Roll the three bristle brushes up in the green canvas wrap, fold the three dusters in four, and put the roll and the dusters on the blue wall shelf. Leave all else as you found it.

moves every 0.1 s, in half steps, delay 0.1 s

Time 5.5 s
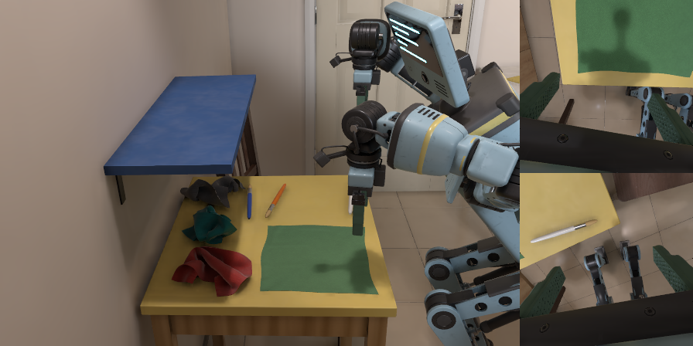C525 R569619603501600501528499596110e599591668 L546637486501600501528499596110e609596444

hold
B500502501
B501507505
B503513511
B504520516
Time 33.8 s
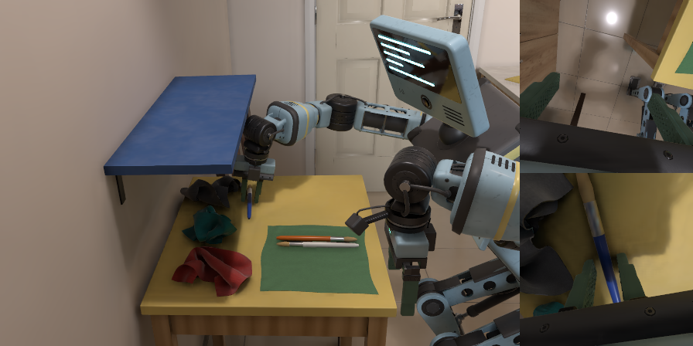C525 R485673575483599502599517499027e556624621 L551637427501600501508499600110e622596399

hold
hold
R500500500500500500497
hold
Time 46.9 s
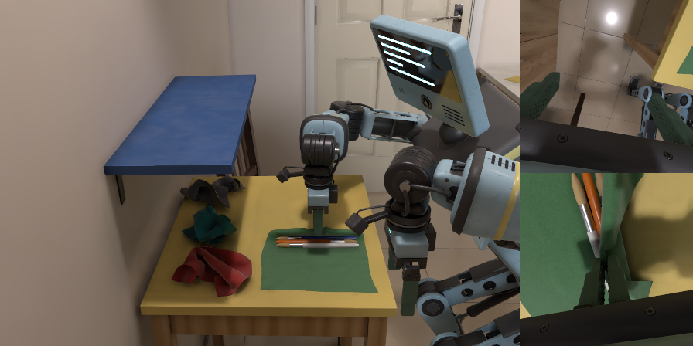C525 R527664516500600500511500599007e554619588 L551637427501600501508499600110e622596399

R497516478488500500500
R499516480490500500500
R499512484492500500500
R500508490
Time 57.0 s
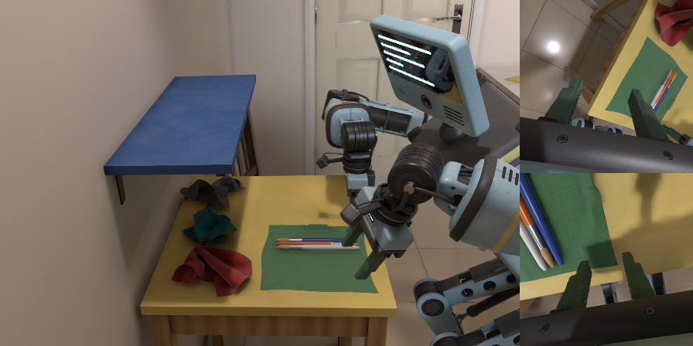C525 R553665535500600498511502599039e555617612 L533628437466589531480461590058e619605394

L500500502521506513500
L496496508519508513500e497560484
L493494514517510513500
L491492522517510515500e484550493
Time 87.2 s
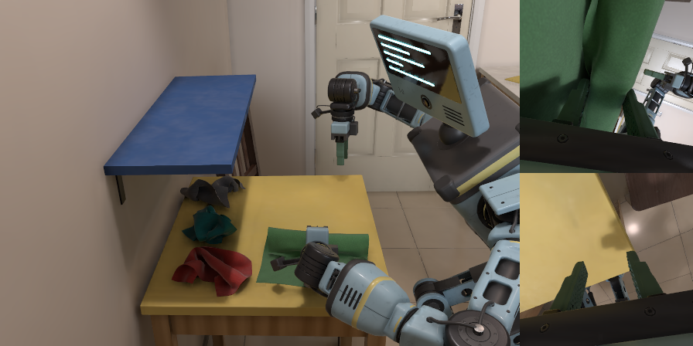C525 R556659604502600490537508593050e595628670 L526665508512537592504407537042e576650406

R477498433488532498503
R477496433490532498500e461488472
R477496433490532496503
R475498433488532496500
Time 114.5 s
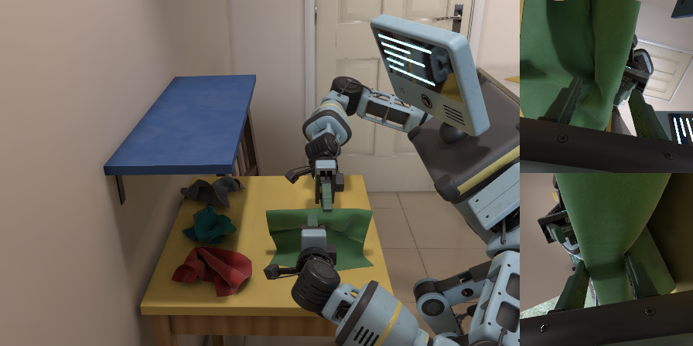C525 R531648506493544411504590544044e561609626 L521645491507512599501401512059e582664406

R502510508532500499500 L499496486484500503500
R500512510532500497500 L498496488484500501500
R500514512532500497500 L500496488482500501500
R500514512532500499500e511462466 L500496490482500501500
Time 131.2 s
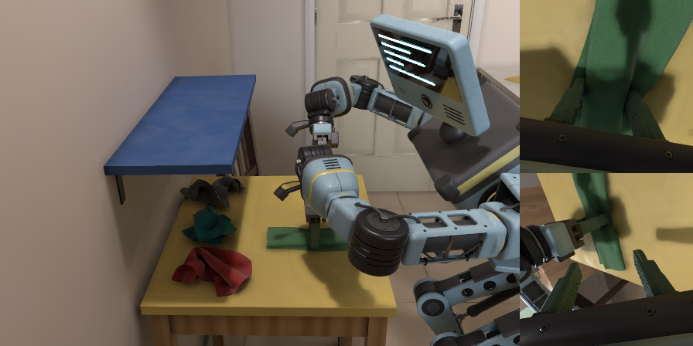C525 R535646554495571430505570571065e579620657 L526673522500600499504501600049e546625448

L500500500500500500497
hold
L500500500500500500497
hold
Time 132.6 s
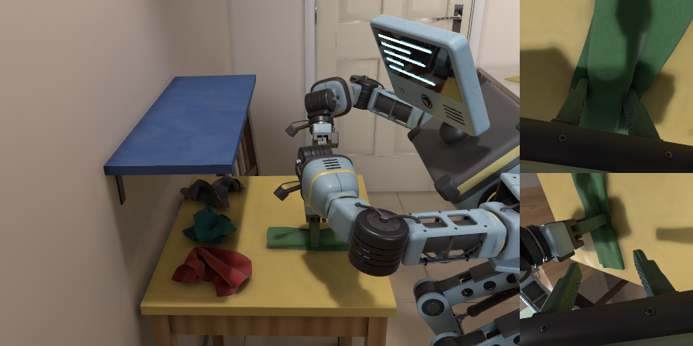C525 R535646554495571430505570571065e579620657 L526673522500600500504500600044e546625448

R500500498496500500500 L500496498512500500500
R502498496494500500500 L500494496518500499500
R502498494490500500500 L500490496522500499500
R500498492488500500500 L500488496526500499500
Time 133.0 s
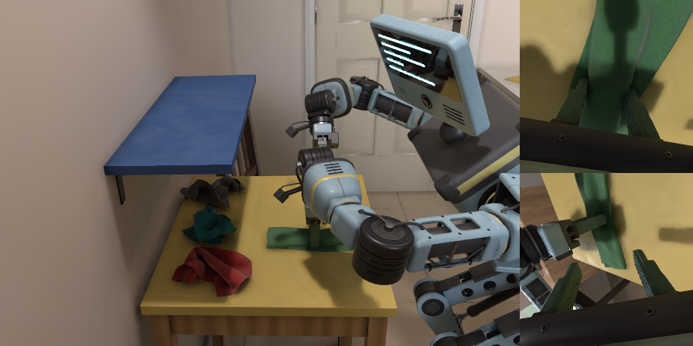C525 R535646553495568426505574567065e579622658 L526671521500599511504489599044e548628441

R500498492488500500500 L500486500532502499496
R502496490488500500500 L502488498532502499508
R502498488488500500500 L500488492532500499497
R500498488488500502500 L500486492532500497500
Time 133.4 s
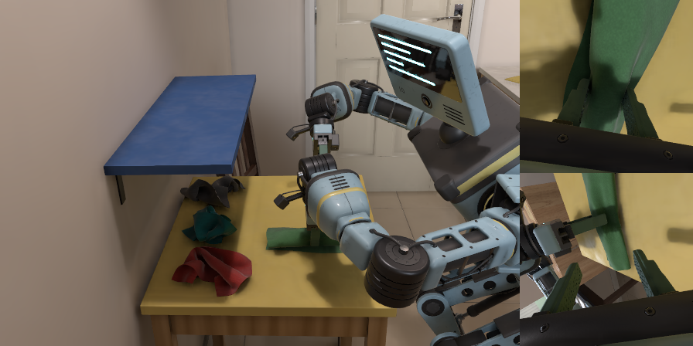C525 R535645551494561421505579561065e579625659 L526668520501594534504466594038e552633431

R499498486488500502500 L500486492532502497497
R499498486488500500500 L500488492530502499500
R500500490 L498492494518500499497
hold
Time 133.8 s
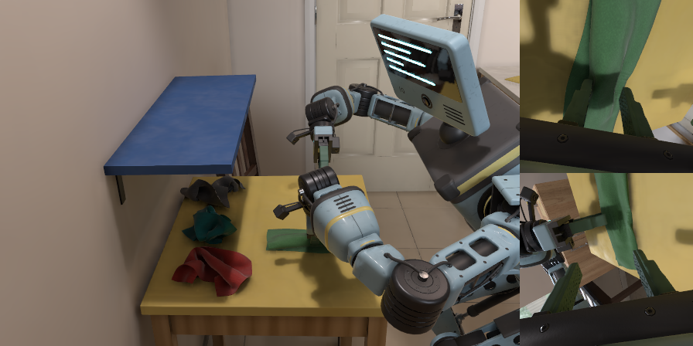C525 R535645549494555416504584555065e579628659 L525666518502585552504448585032e557638423

R500498500 L500500502
L500500500500500500504
R502502508502500500500 L500498500496500500500
R505502518506500500497 L500496500488500500507
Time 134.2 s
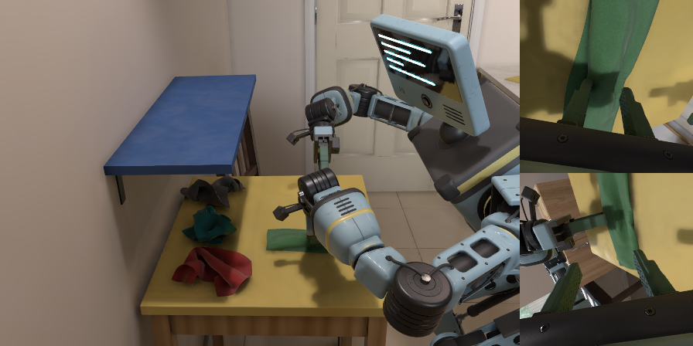C525 R535645549494555417504584555065e579627659 L525666519502585552504448585036e557638423

R507502532510500500500 L502494502480500501500
R512504544514500499500 L502494502474498501510
R518506549516500499500 L504496502468498501500
R522506553518500499497 L504498502466500501504
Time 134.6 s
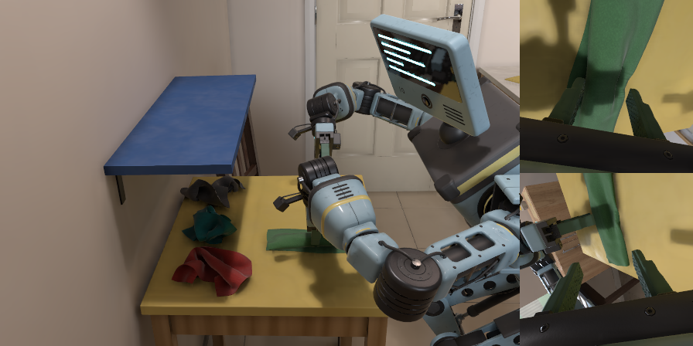C525 R538646557494562422505578562062e584626663 L526665519502594535504465594053e553632430

R524506555522500499500 L504502504466500503500
R526508555528500497497e527472515 L504506506468500501500
R532510553534500497500 L502510506472500501500
R536508553536500497497 L502514506474498501503
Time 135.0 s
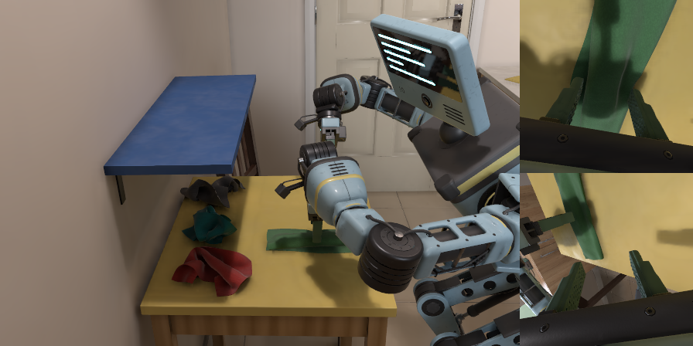C525 R543647569495576436506564576056e590621666 L527666520500599512504488599057e548626441

R538510551538500496500 L502518504478500501500
R536508549538500496497 L500518502484500501500
R532508541534500497500 L500518500
R525506533528500499497e496494494 L500516500498500500500
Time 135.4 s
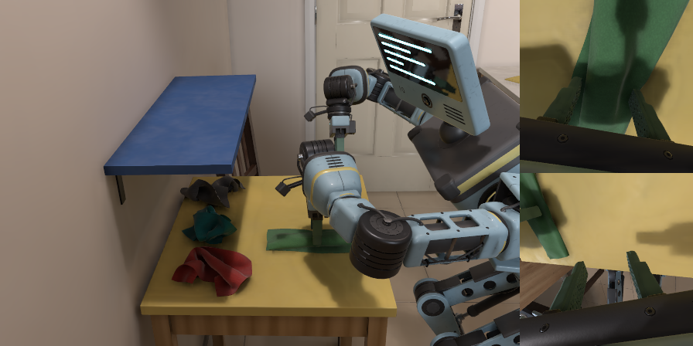C525 R550649579497590456507544589050e592617666 L527669520500600500504500600060e546625446

R519506525522500499500 L500514500e500498500
R513504518514500497497 L500510500e500500500
R506500508508500498500 Le500502500
R502500502504500500497
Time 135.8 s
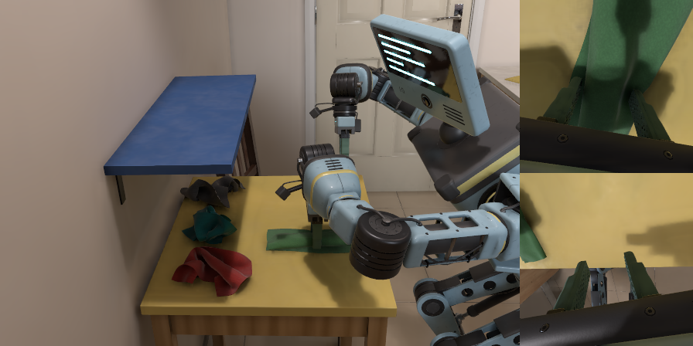C525 R554650583498595468507532595044e592616666 L527672520500600500504500600060e546626446

hold
hold
L500502500
L500506500
L500508500
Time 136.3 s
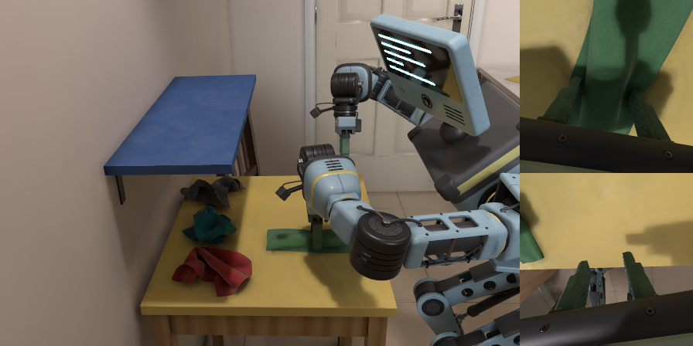C525 R554650583498595470507531595041e592616666 L527672520500600500504500600060e546626446

L500508500
L500506500
L500500500
hold
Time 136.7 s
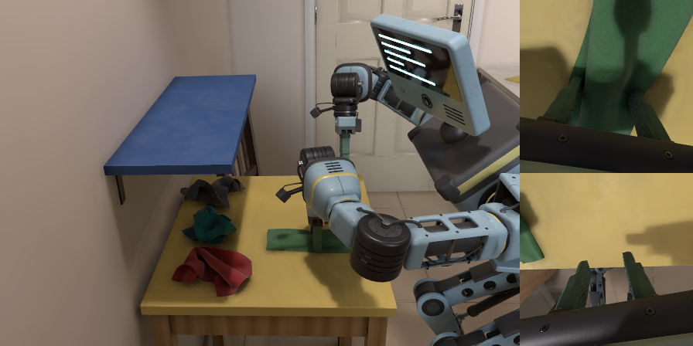C525 R554650583498595470507531595041e592616666 L527673520500600500504500600060e546627446

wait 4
L500500498500500500497
L500500496
L500500494
L500500496498500500497
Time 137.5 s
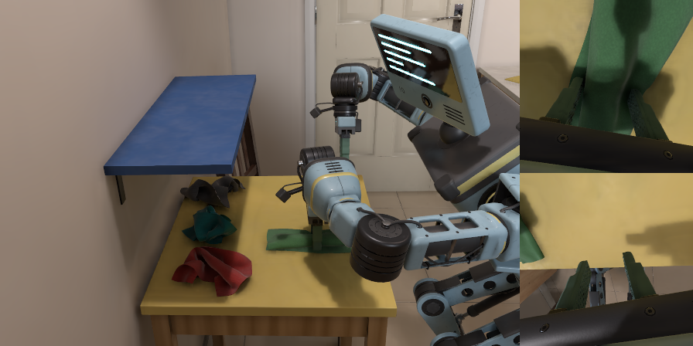C525 R554650583498595470507531595041e592616666 L527673520500600500504500600057e546627446

hold
L500500500500500500497
hold
L500502498500500500497
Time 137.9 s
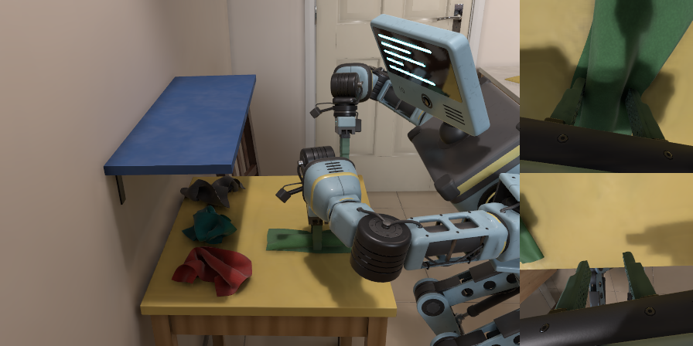C525 R554650583498595470507531595041e592616666 L527673520500600500504500600051e546627445

hold
L500500498500500500497
hold
hold
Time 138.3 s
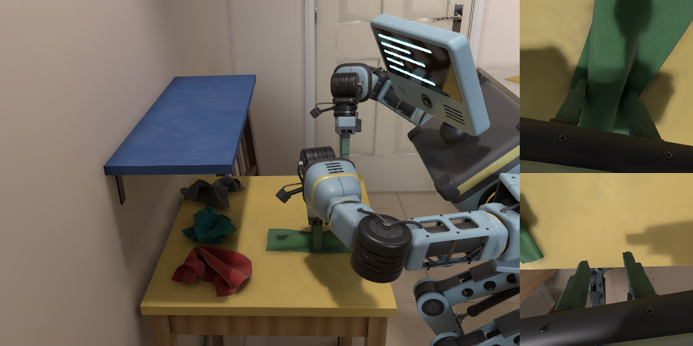C525 R554650583498595470507531595041e592616666 L527673519500600500504500600045e546627445

hold
L500500500500500500497
L500500500500500500496
hold
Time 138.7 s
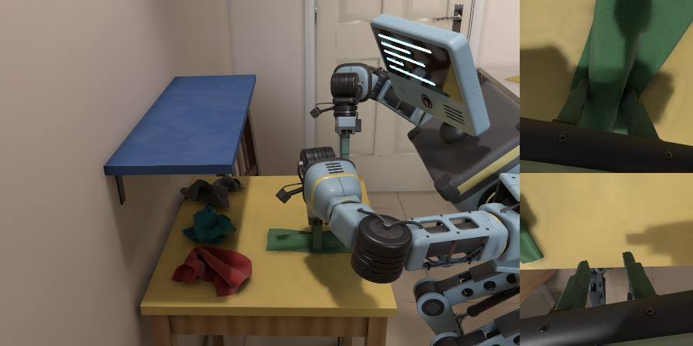C525 R554650583498595470507531595041e592616666 L527673519500600500504500600041e546627445

hold
L500502500500500500497
hold
L500500500500500500497
hold
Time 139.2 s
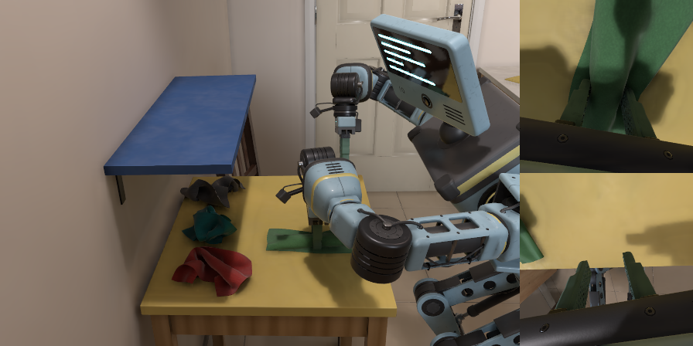C525 R554650583498595470507531595041e592616666 L527673519500600500504500600038e546627445

hold
hold
L500500500500500500497
L500500500500500500496
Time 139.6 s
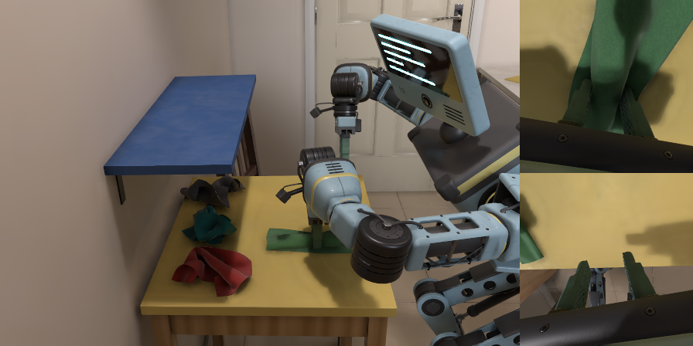C525 R554650583498595470507531595041e592616666 L527673519500600500504500600032e546627445

hold
L500500500500500500497
hold
hold
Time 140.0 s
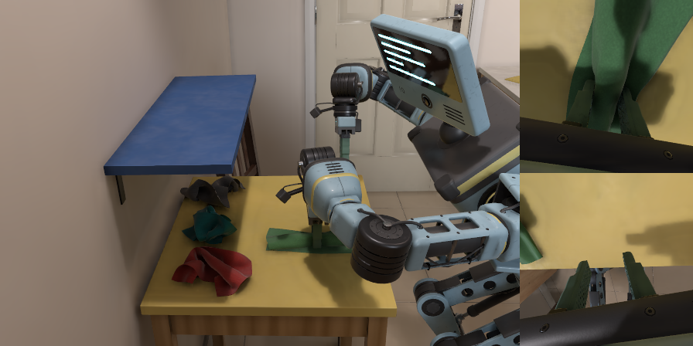C525 R554650583498595470507531595041e592616666 L527673519500600500504500600030e546627445

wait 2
R496498490496500500500 L500498500504500500500
R489496478490500500505 L500494502508500500500
R483492465484500501500 L498490502514500499500
R480490457480500501505 L500486504520500499500
R478490453476500503500 L500484502526500499500
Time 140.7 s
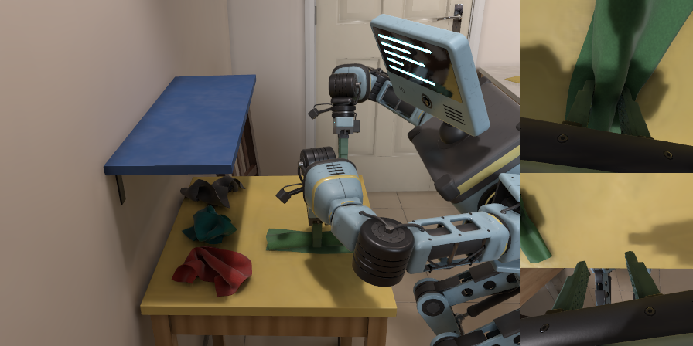C525 R551648578497592461507539592050e589617664 L527671520500600508504492600030e548628441

R478490453474500503500 L500484502528502499500
R478492455476500503500e488508492 L500486502528502499500
R480494459480500501500 L500486502528502499500
R482494463480500501500 L500486498530500499500
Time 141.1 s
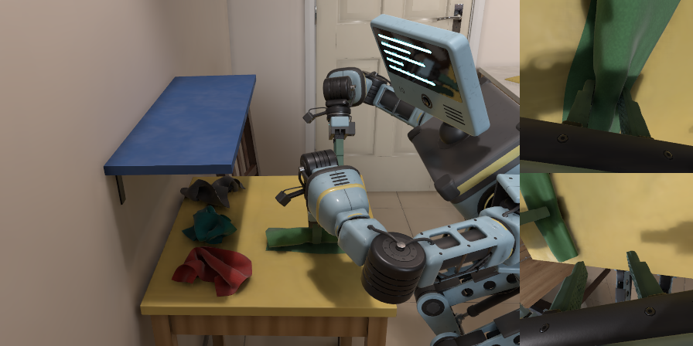C525 R547647569496585448506552585050e586619663 L527668520501597525505475597030e550631435

R485494467480500501503 L500484498530500499500e524518459
R485494469480500503500 L500486496530502499500e526518459
R485494469480500503504 L500486496530502499500
R487496469480500501500 L500488494530502497500
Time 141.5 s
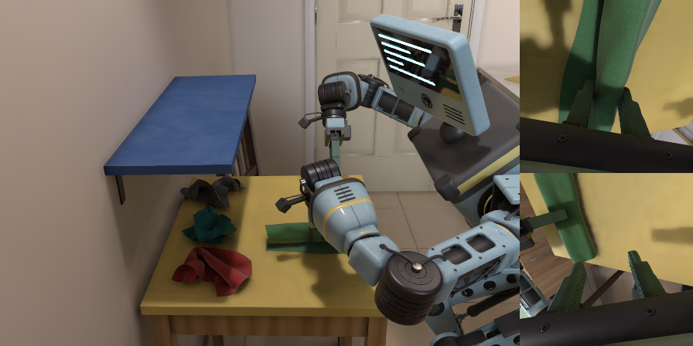C525 R544645562495577436506564577053e584621662 L527665520502589546505454589030e555636426

R489494468480500501500 L500486494530502497500
R489496468480500503500 L500486494530500499500
R489496466480500503500 L500484494528500499500
R491496466480500501500 L500484492528502499500
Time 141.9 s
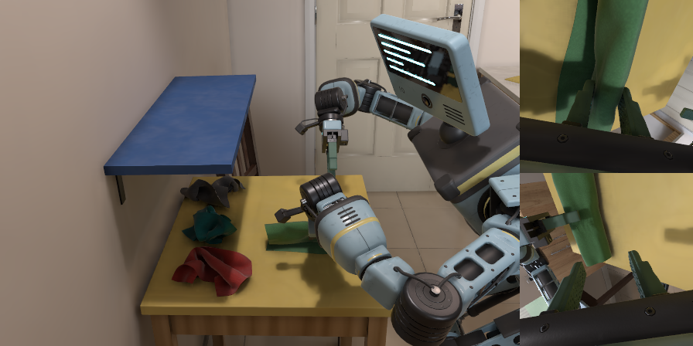C525 R541644554494565424505576565054e581626660 L527662518503575566504434575030e562643417

R491496466480500501503 L500484490530502499500
R491498466480500501500 L500484488530502497500
R491498466480500503500 L500484488530502497500
R491498466482500503500e488520490 L500484488530500499500
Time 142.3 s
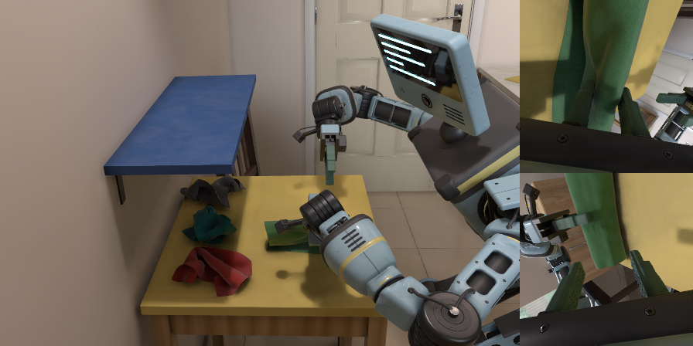C525 R539644547494555417504584555057e579630659 L527659516505561579504421561030e567647413

R491498464482500501500e486520489 L500482488530500499500
R493498464480500501500e485520487 L500482488530502499500
R493500464480500501500 L500482488530502497500e522516487
R495498464480500503500 L500480490528502497500e522518489
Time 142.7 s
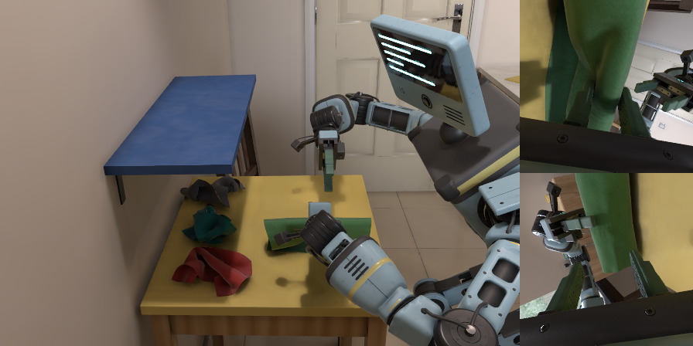C525 R537644540493543410503590542057e576635656 L526655514506542591503409542030e573653409

R494498462480500503500 L500480490530500499500e520524493
R494498462480500501500 L500480492530500499500
R494498462480500501500 L500478492530500497500
R496496462480500503500 L502476494530502497500
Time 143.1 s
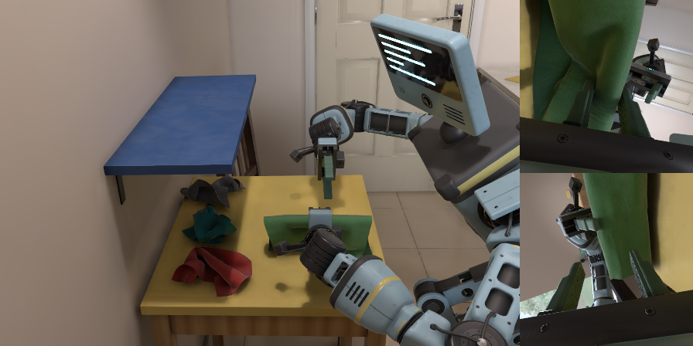C525 R536643531493527404502596527057e572642651 L526650511507518598502402518030e578659407

R496498462480500501500 L502478494528502497500e512540508
R495498464482500501500 L500480494526500499500e511546514
R497498470484500501500 L500482496522500499500e509546516
R499498478488500500500 L500486498516500499500e505538514
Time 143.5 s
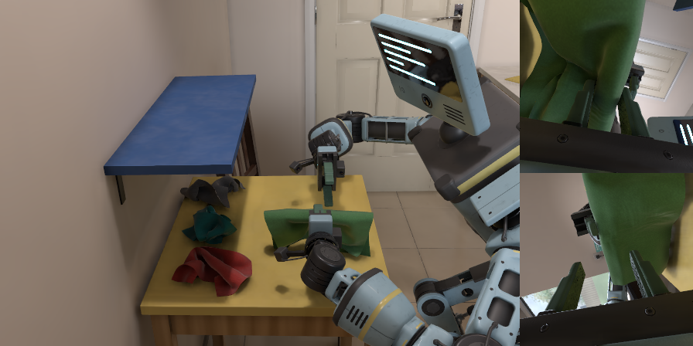C525 R535642523493514401501599514057e569650646 L526645510507498600500400498030e580668409

R499500486492500500500 L500490498510500498500e502526512
L500496498506500500500
R500500498
hold
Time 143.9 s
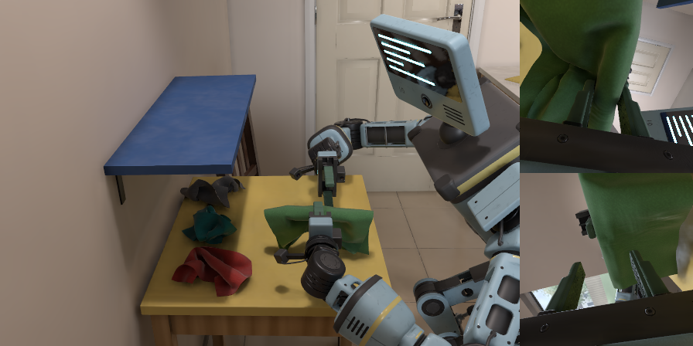C525 R535642520493509401501600509057e568652644 L526644509507491599500400491030e581672411

hold
hold
hold
hold
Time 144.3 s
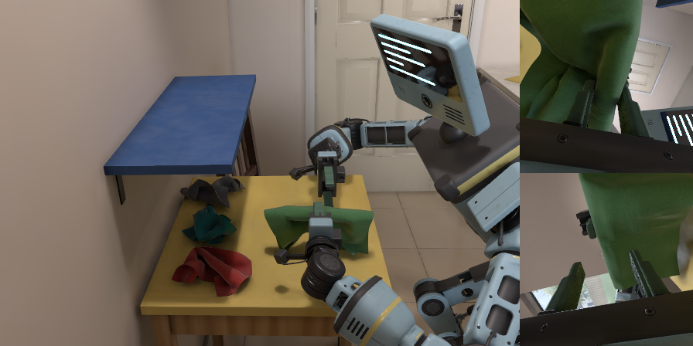C525 R535643520493509401501600509057e568652644 L526644509507491599500400491030e581672411

hold
hold
hold
hold
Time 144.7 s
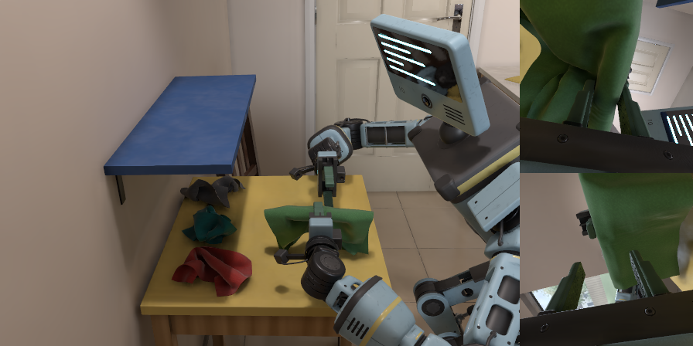C525 R535643520493509401501600509057e568652644 L526644509507492599500400491030e581672411

hold
hold
hold
hold
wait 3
